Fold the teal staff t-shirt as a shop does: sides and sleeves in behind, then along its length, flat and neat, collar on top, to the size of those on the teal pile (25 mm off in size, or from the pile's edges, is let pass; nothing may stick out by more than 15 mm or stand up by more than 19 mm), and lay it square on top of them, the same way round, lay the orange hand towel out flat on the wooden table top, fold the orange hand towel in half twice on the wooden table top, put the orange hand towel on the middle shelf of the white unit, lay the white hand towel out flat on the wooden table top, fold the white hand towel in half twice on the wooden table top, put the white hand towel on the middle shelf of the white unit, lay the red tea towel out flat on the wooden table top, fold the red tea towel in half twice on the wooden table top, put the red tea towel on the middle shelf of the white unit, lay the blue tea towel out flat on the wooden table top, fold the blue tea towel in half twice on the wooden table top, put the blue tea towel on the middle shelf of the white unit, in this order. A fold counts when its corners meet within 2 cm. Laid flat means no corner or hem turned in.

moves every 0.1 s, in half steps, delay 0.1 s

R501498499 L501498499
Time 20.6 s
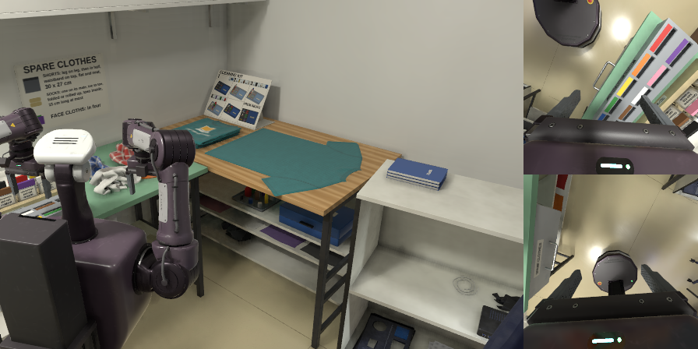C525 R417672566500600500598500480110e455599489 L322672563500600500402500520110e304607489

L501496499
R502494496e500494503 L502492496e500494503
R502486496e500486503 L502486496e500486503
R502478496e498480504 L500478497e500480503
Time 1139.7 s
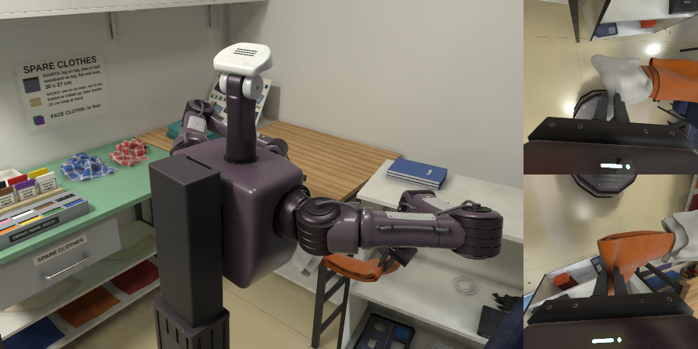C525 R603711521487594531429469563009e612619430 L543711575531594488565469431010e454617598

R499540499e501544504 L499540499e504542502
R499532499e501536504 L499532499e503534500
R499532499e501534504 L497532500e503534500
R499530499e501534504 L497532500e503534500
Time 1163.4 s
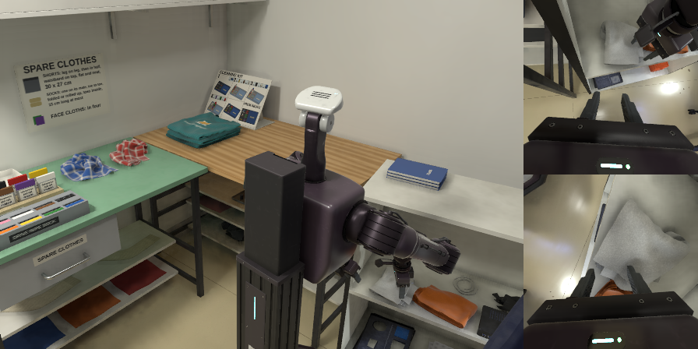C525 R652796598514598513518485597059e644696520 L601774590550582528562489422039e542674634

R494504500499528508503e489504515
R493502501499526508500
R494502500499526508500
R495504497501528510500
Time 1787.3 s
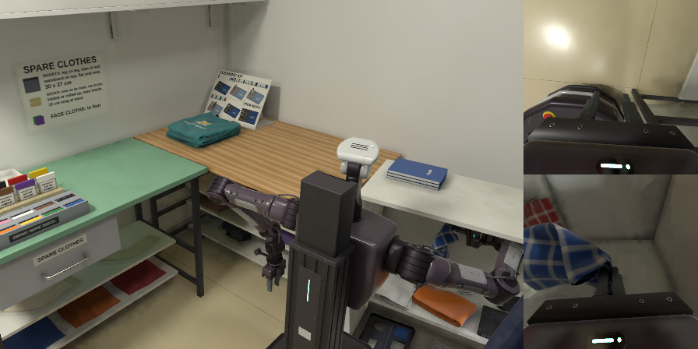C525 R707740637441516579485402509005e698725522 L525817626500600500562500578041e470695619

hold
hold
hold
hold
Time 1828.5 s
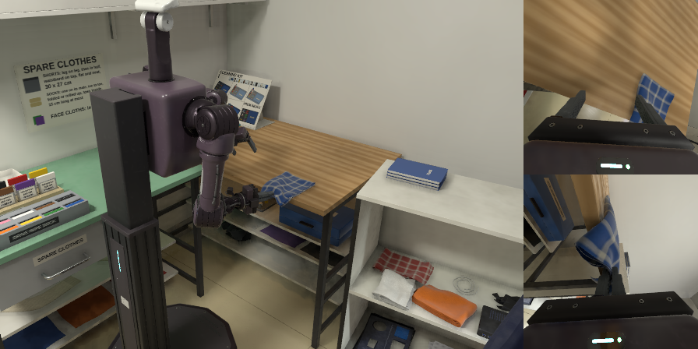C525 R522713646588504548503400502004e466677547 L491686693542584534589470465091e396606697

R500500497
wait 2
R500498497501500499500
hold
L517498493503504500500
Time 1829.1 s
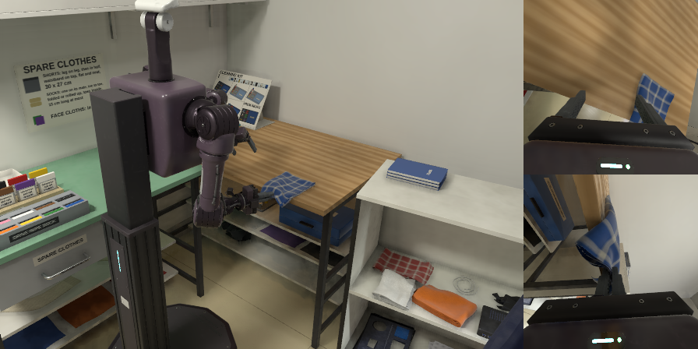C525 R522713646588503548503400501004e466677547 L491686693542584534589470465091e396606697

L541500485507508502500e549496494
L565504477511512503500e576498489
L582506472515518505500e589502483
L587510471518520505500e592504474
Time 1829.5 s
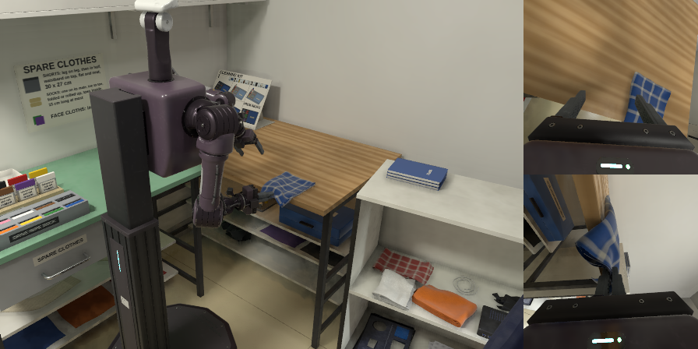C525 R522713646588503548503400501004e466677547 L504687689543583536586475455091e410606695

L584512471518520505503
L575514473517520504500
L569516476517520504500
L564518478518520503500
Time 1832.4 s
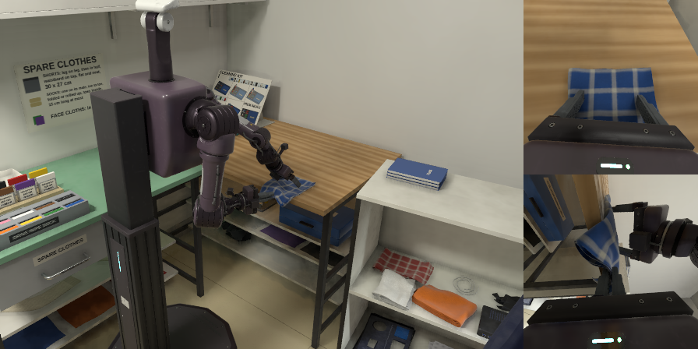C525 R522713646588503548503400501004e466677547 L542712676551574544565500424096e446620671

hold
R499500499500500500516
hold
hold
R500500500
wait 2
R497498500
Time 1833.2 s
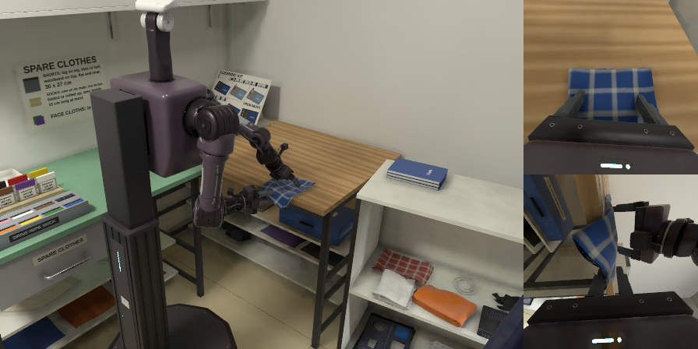C525 R522714646588503548503400501021e466677548 L542712676551574544565500424096e446620671

hold
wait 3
R496500498
R493500498
R488498495
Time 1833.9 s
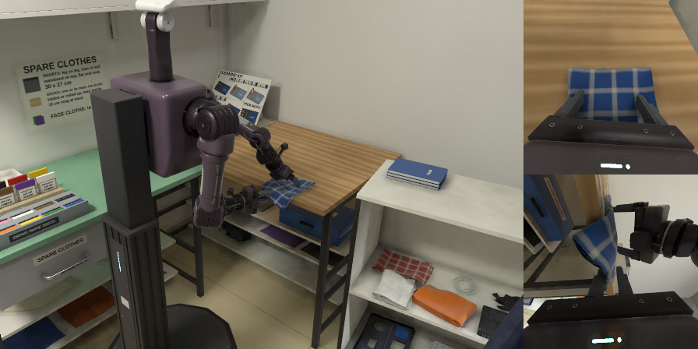C525 R521714646588503548503400501021e466677548 L542712676551574544565500424096e446620671

R483498493
R482500489
R482502486500500500508
R483504483e485496489
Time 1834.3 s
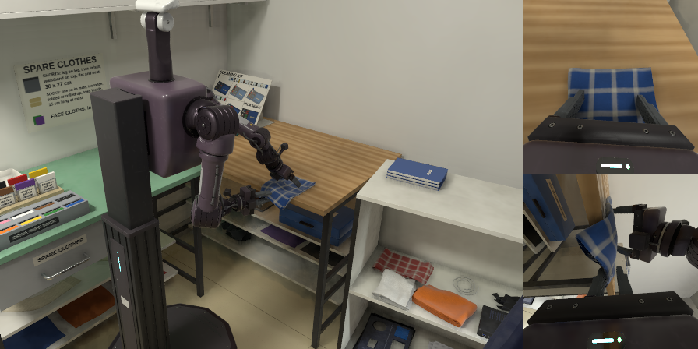C525 R518714644588503548503400501020e464677546 L542712676551574544565500424096e446620671

R481506479500500500516e480496486
R480508475e482496486
R480512472500500500517e487498485
R483510475e487496488
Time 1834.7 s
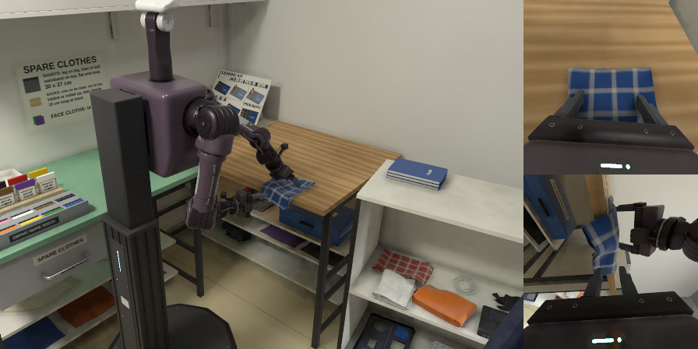C525 R514716639588504548504400502040e460676542 L542712676551574544565500424096e446620671

R487508482e486496491
R492504491
hold
hold
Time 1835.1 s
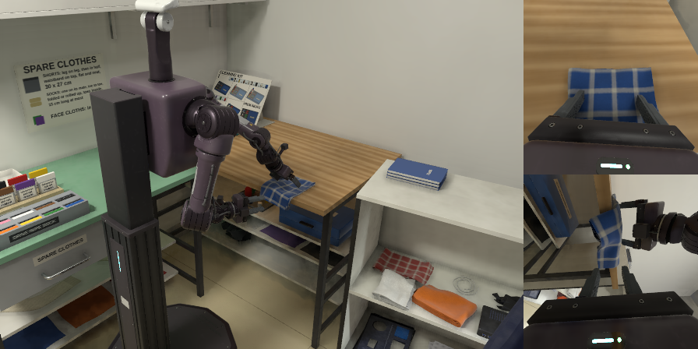C525 R512717636588504548504400501040e458675541 L542712676551574544565500424096e446620671

hold
R499498499
hold
hold
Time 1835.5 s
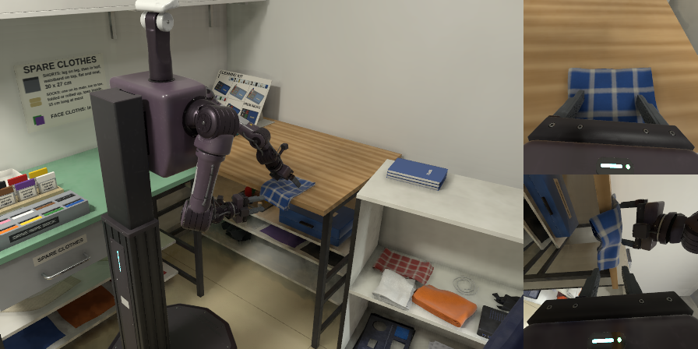C525 R512717636588504548504400501040e458675541 L542712676551574544565500424096e446620671

L503500503
L505500506
L508500512
L512500516
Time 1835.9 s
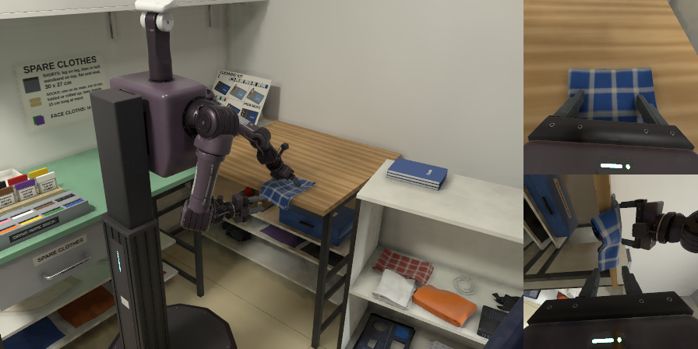C525 R512717636588504548504400501040e458675541 L542712677551574544565500424096e446620670

L515500516
L515500516
L513500515
L513498515
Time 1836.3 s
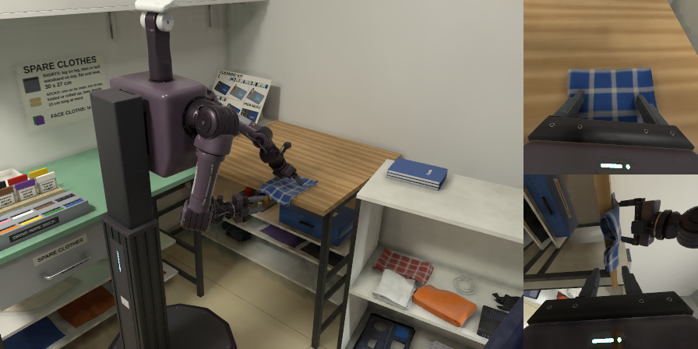C525 R512717636588504548504400501040e458675541 L546712681551574544565500424096e448620669

L513500515
L515500516
L513498518
L513498518
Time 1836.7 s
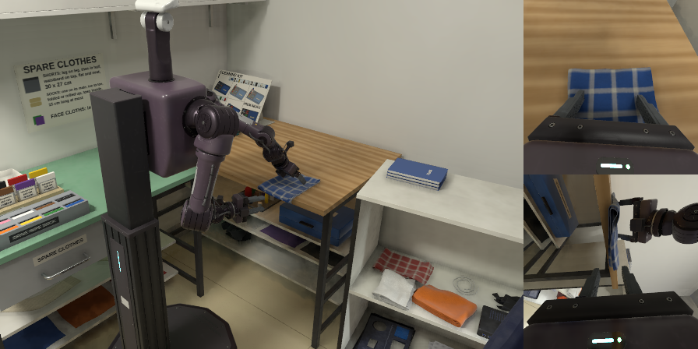C525 R512717636588504548504400501040e458675541 L549712685551574544565500424096e449621666

L513500515
L512500513
L508498512
L505500509
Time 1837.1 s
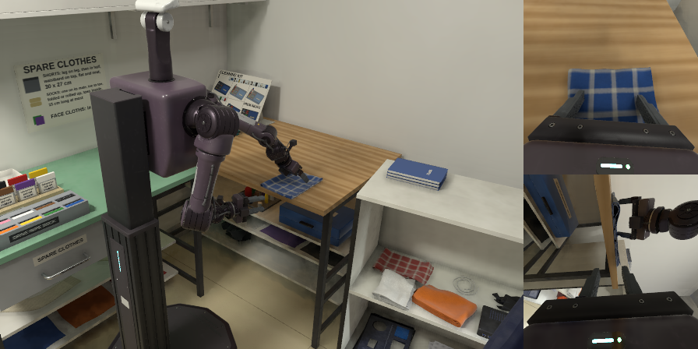C525 R512717636588504548504400501040e458675541 L552712688551574544565500424096e451623664

L504500504
hold
hold
L497494500
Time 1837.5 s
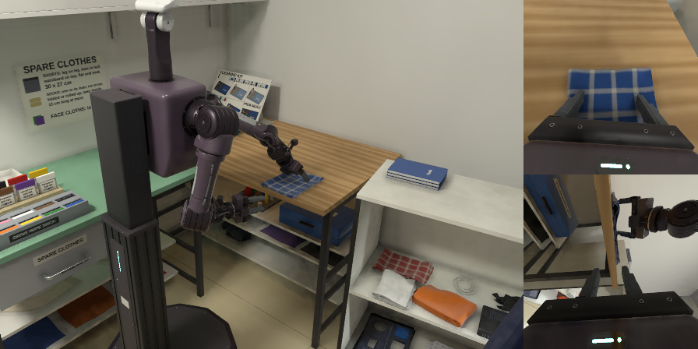C525 R512717636588504548504400501040e458675541 L553712689551574544565500424096e451623663

L497488500
L497480497
L493476493499504501500
L485474486497510505500
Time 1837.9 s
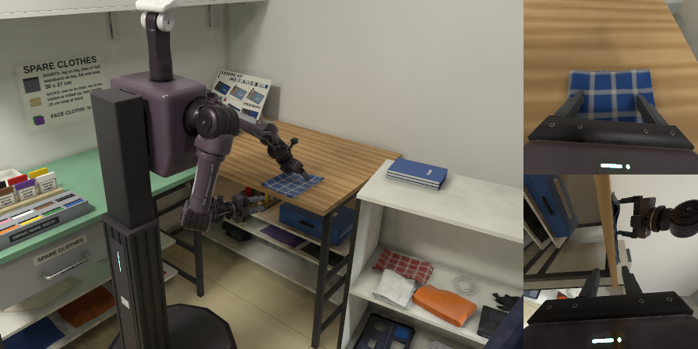C525 R512717636588504548504400501040e458675541 L552709688551575543564500423095e450620665

L477474475494518508500e488464529
L467474463491520511500
L457476455492520512500
L459482456494516511500
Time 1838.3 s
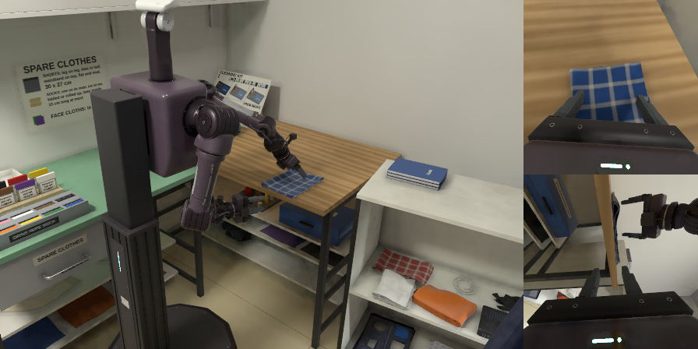C525 R512717636588504548504400501040e458675541 L547704682550580533555500416095e446612673

L468488464495512507500
L481494479
L495496491
hold
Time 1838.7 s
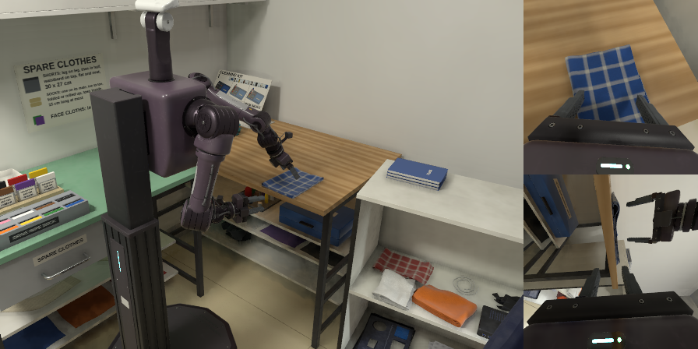C525 R512717636588504548503400501040e458675541 L541702676549583527548500412095e443609676

hold
L497508500
L497520500
L499528499
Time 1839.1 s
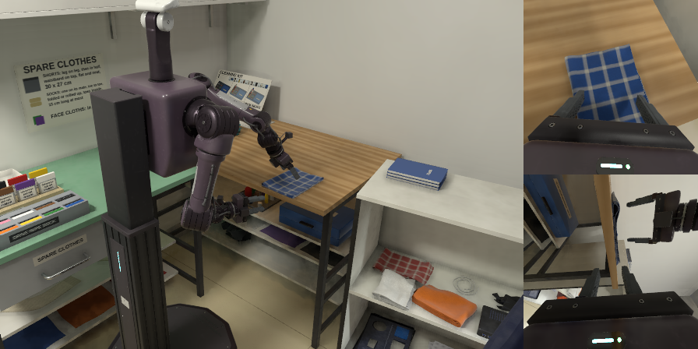C525 R512717636588504548504400501040e458675541 L541704676549583527548500412095e444611676

L499530499
L499528499
L499520499
L497516497
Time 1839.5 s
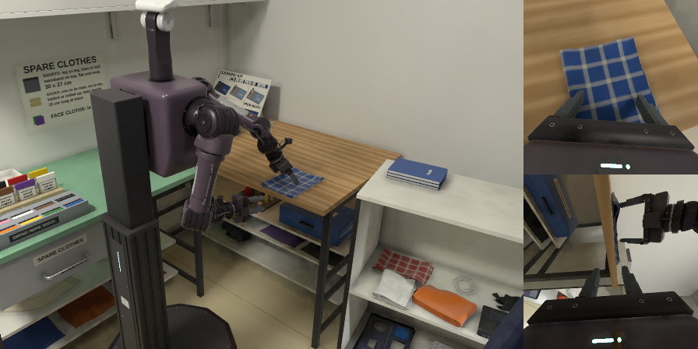C525 R512717636588504548504400501040e458675541 L542710676549583527548500412095e444614674

L499512499
hold
L497502500
hold
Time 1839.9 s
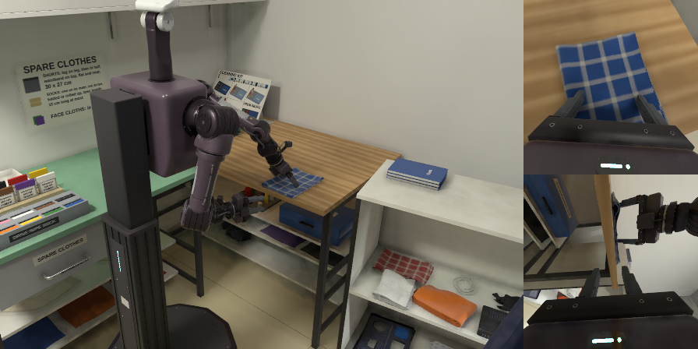C525 R512717636588504548504400501040e458675541 L542712676549583527548500412095e445616674

hold
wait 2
R503498500
R504498502500500500503 L497500497
R508498503
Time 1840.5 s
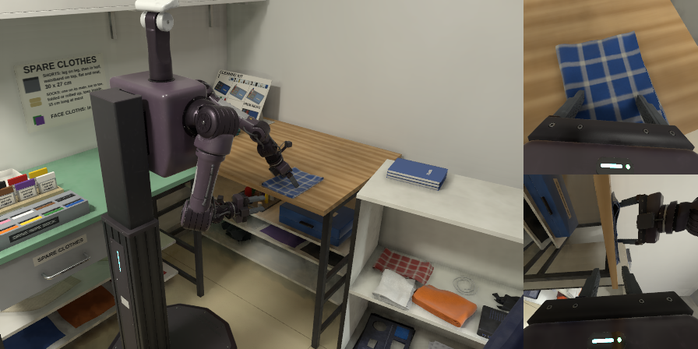C525 R513717637588504548504400502040e459675541 L542712676549583527548500412095e444616674

R510498505 L496500496
R514496506 L495500494
R517496507 L492500494
R521496508 L492500491
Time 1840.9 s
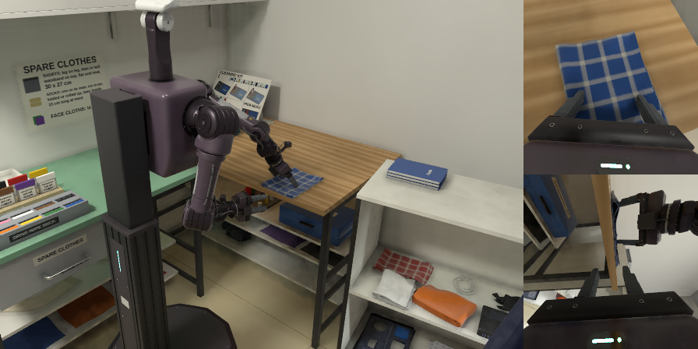C525 R516717638588504548504400502043e460676542 L541712675549583527548500412095e444615674

R523496511 L491500490
R528496513 L491500490
R530496513 L491500490
R526496511 L494500490
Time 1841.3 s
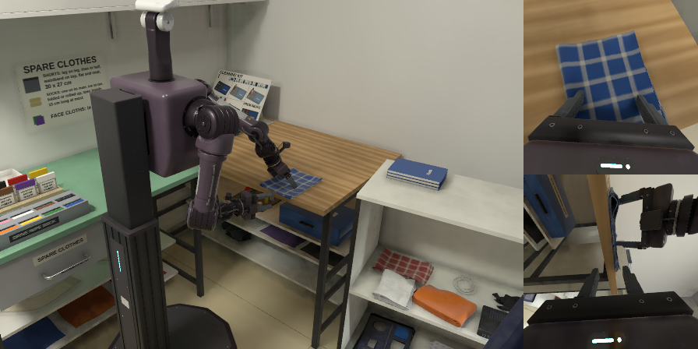C525 R522716641588504548504400502043e463676544 L539712674549583527548500412095e443615675

R518496508 L495500491
R508498503 L495500494
hold
hold
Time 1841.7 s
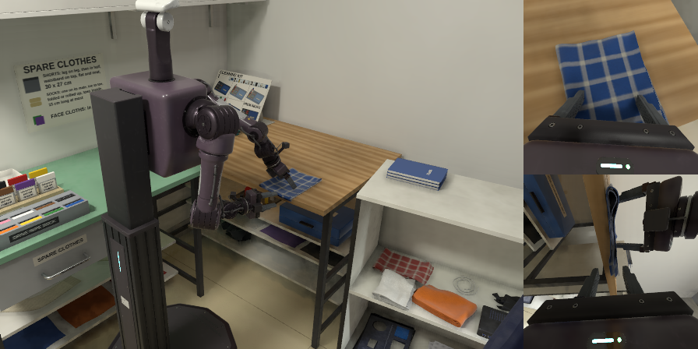C525 R525716642588504548504400502043e465677544 L539712673549583527548500412095e443615675

hold
hold
hold
R497498500
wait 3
R504500502500500497500
R508500506502500496497
R512498508502500496500
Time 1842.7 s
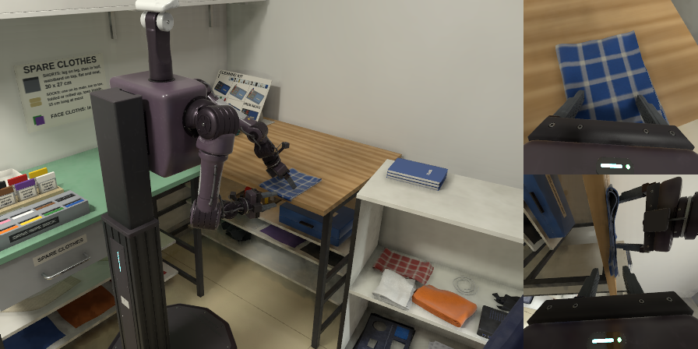C525 R526716643588502548502400501043e465677546 L539712673549583527548500412095e443615675

R516498509503500495500
R519500510503500495500
R518500511503500495496
R514498506
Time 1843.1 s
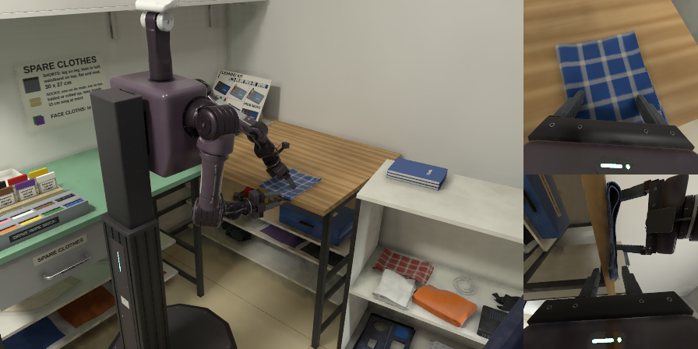C525 R529716645588498548499400499036e467677550 L539712673549583527548500412096e443615675

R510498505501500499500
hold
R500500500
hold
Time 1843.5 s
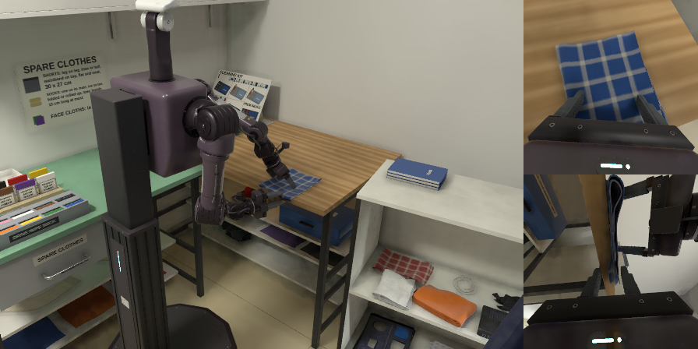C525 R531716646588497548497400498036e467677551 L539712673549583527548500412095e443615675

hold
R499492499501500499496
R499486499501500499492
R499488499
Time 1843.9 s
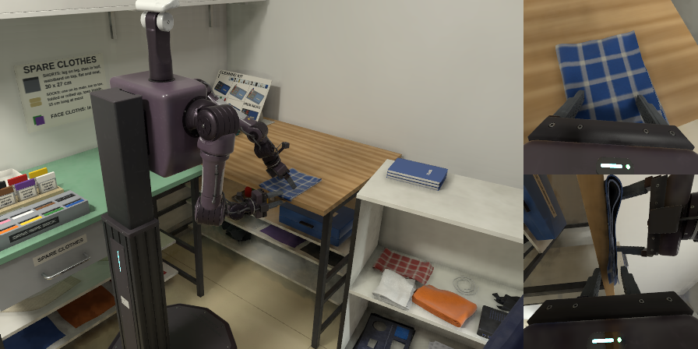C525 R531715646588496548497400498031e468677550 L539712673549583527548500412096e443615675

R499490499500500500493
R497492497
R496492496499500499496
R497492497
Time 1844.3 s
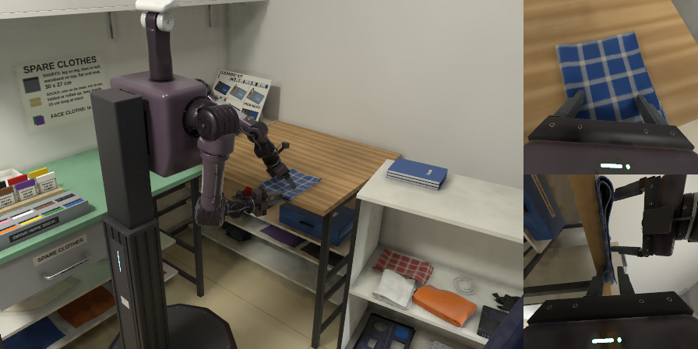C525 R531713646588496548497400498020e468677549 L539712673549583527548500412095e443615675

R496492498500500500500
R496494498
R499494499
hold
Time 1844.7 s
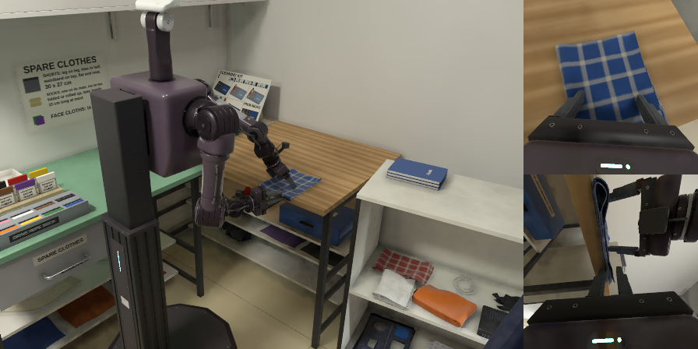C525 R531712646588496548497400498020e468677548 L539712673549583527548500412095e443615675

hold
hold
R500498500498500504500
R503498503497500505500
R505498503497500505500
